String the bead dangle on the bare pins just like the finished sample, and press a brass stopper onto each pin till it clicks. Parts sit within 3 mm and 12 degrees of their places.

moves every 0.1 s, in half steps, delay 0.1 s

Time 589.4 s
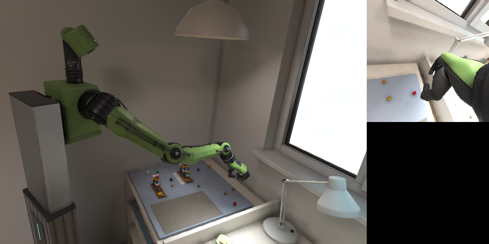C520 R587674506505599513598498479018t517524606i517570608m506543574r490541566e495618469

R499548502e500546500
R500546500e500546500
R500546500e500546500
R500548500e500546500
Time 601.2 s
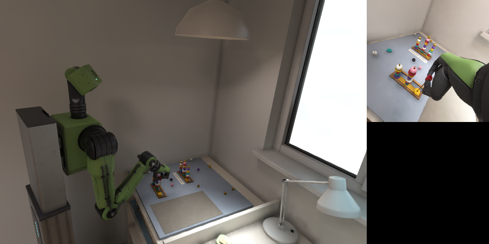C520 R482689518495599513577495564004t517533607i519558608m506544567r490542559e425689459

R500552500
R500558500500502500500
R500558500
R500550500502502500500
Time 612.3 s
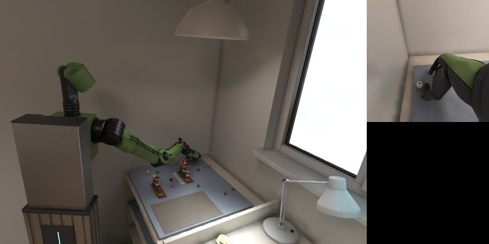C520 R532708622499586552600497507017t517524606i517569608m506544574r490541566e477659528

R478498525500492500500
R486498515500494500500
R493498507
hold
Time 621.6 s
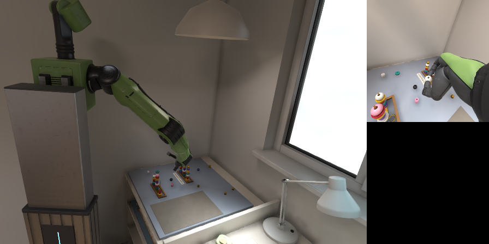C520 R501681539466590527536486592006t517531607i518560608m507544566r490542559e494589459

R441502412492484517500
R443502415491488516500
R456504435492496513500
R471506457494502509500
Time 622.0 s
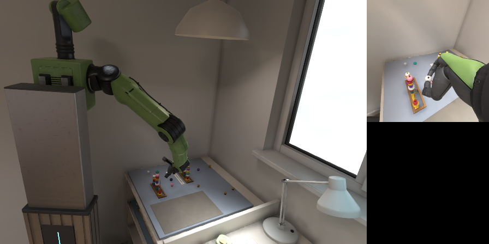C520 R489682521454587518527495596006t517531607i518560608m507544566r490542559e495583452

R485506478
R493504490498502501500
R499502498
hold
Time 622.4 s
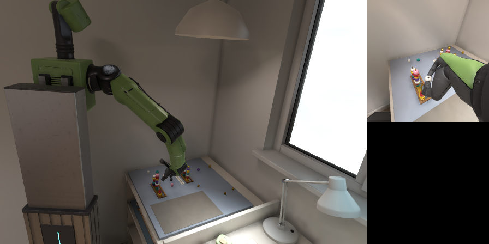C520 R486683517451586517529497596006t517531607i518560608m507544566r490542559e493582448

hold
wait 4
R488504503497508502500
R476510507495514503500
R471516507494520502500
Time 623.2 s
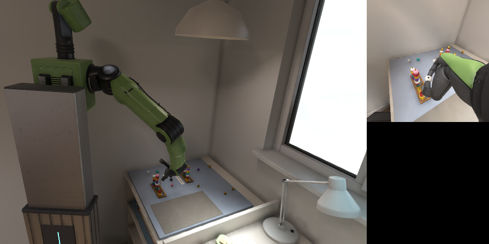C520 R485683517451586517531498595006t517531607i518560608m507544566r490542559e493583448

R476520504494520502500
R487520502497518502500t500502498i501496499
R496524501498514501500
R500534500500516500500
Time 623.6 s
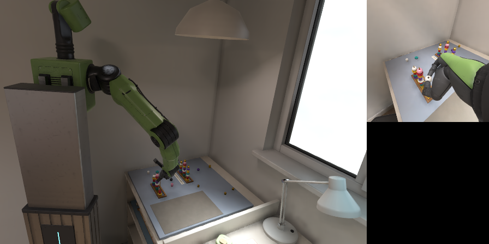C520 R480687518452585520543503590006t517531607i518560608m507544566r490542559e488587445

R500546500500520500500
R499556498500522500500
R497558499500522500500
R500554500499518498500
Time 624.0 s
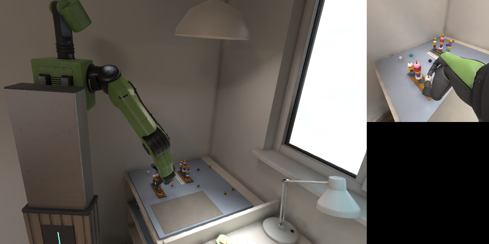C520 R481696518455585527555502584005t517532606i518560609m507544566r490542559e479596444

R500546500499514498500
R500528500
hold
hold
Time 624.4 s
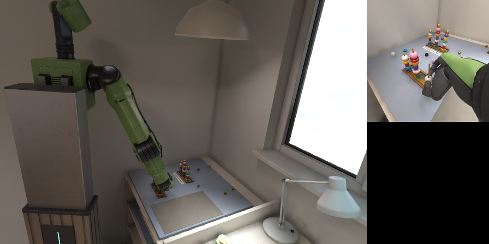C520 R480705518458585531563503578005t517532606i518560609m507544566r490542559e472605446

hold
Rt500501500i500498499
R500498500t500499500i500499500
R500496500t500498500i500501500
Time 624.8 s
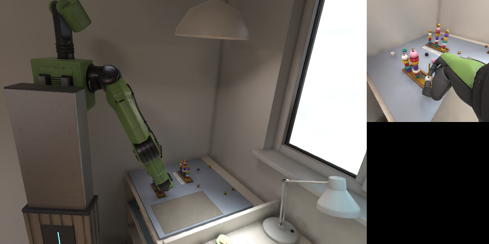C520 R481705518458586531563503578006t517532606i518560609m507544566r490542559e472605446

R500492500500498500500t500497501i500503500
R500476500500494500500t500496501i500504500
R500458500500488500500t499492501i499509499m500500502r500499502
R501438502500480500500t500494499i499509499m500500505r500499504
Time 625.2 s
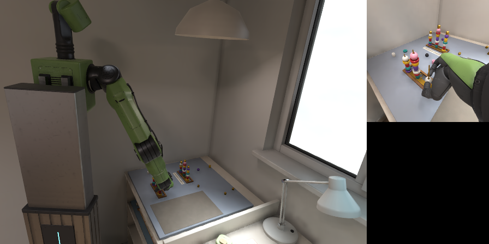C520 R481703518458586530561503579010t517528607i518563609m507544566r490542559e474603445

R501428502500472500500i499506499m500500506r500499505
R501426502502468499500m500500505r500500505
R501434504503466501500
R505446518507466496500m500500502
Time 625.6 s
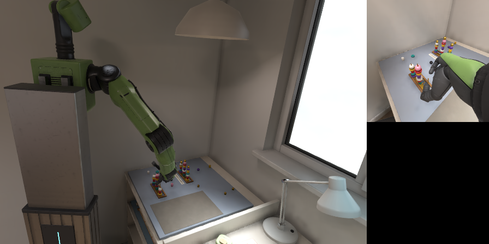C520 R481689518454586522546502589020t517522606i517572608m507543572r490540564e486590444

R512460533508470487500
R519482553510482479500
R522502568510494472500
R518520577510508469500
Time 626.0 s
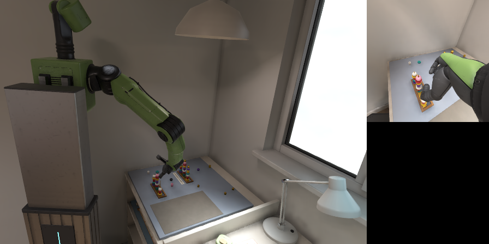C520 R483681525457589517527495596020t517522606i517572608m507543574r490541565e494583450

R510532583509518470500
R501542587505524475500
R489548592500526478500
R478550592496526483500
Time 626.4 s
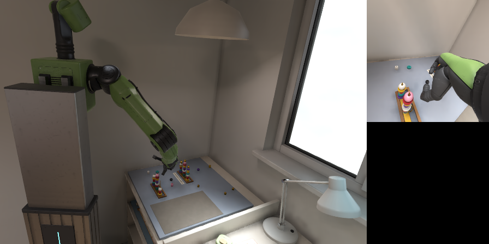C520 R487687542478594525534484592020t517522606i517572608m507543574r490541565e485597454

R469548593492522488500
R460546590488518493500
R454542589486514497500
R450540582483512500500
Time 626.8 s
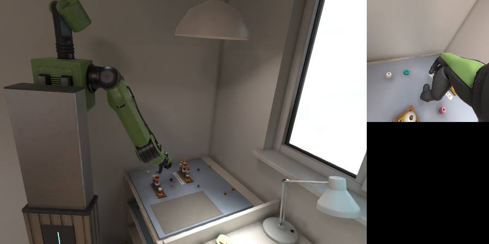C520 R481698560490597523547484587020t517522606i517572608m507543574r490541565e469616466

R451538574482508502500
R461534553485504503500
R477526530491504504500
R491516511
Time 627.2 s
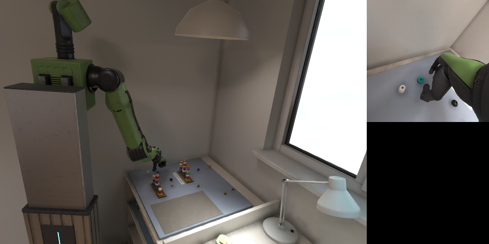C520 R471706575491599512553495585020t517522606i517572608m507543574r490541565e456625483

R498508504
hold
hold
R500500500
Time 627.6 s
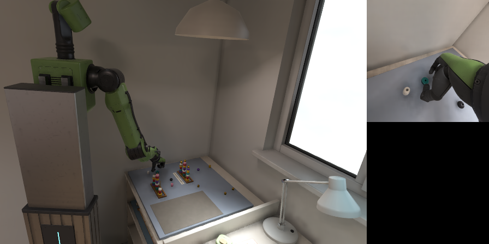C520 R470708576490599510554497584020t517522606i517572608m507543574r490541565e454625487

hold
hold
hold
R502506503
R506514508497500499500
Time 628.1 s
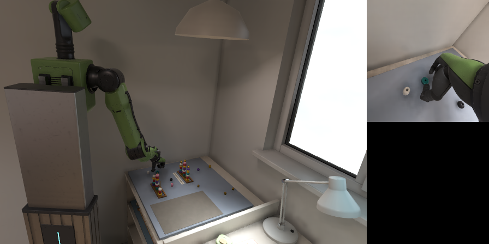C520 R470708576490599510554497584020t517522606i517572608m507543574r490541565e454625487

R507522510
R507526510500500500500
R504528507
R502524503
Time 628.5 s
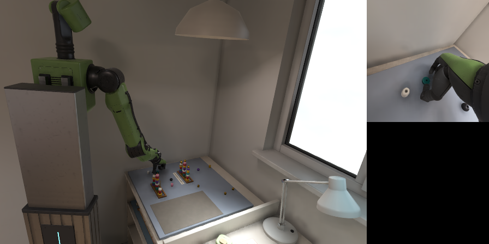C520 R471713578490599510554497584020t517522606i517572608m507543574r490541565e453625492

R500514500
R500508500
hold
hold
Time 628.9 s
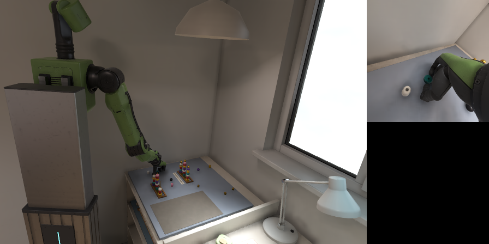C520 R471716579490599510554497584020t517522606i517572608m507543574r490541565e452625495

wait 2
Rt500504500i500496500
Rt500505500i500495500
Ri500495500
Ri501495500
Ri501495500
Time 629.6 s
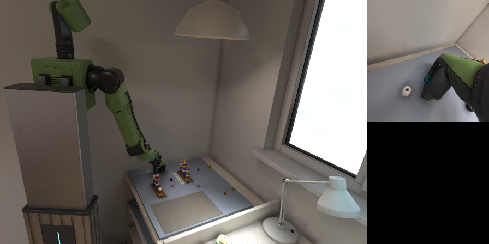C520 R471716579490599510554498584014t517526606i517567608m507543574r490541565e452625495

Rt501502500i501495500
Rt500503500i500495500
Rt500499500i500499500
Rt500502499i500498498m500500498r500500499
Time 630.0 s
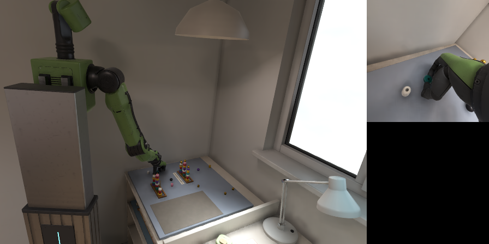C520 R471716579490599510554497584010t517528606i518562608m507543574r490541565e452625495

Rm500500497r500500497
R500498500t500504499i500497499m500500497
R500488500m500500497r500500497
R502474496t500502499m500500497r500500497
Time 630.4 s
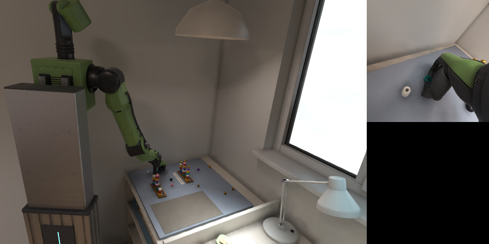C520 R471716579490599510554497584009t517529606i518562608m507544571r490541563e452625495

R513460484502498496500i501496498m500500497
R528454467506496494500t500501499m500500497r500501498
R548458446508492490500
R561468430507490488500
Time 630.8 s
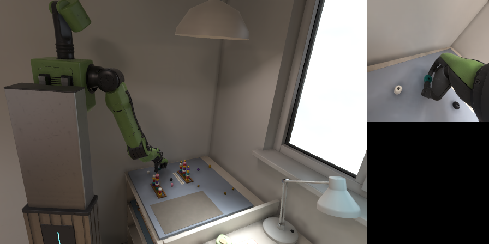C520 R476707574493599512552493585009t517529606i518562608m507544567r490541560e456625487

R564472420504486488500
R560472418504484488500
R554468415502482489500
R545464414500478493500
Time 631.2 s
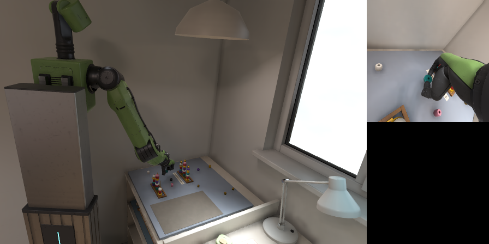C520 R489701558500599515542486590009t517529606i518562608m507544567r490542559e468617470

R533458410498474494500
R519456407496470498500
R499456409494468502500
R479458412491466508500
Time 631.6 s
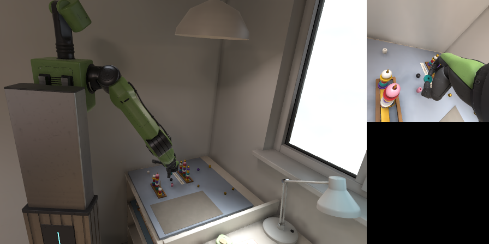C520 R495693539501599513524487596009t517529606i518562608m507544567r490542559e483602456

R463460416490468514500
R456466424488472515500
R461476442492480513500
R471484461494488509500
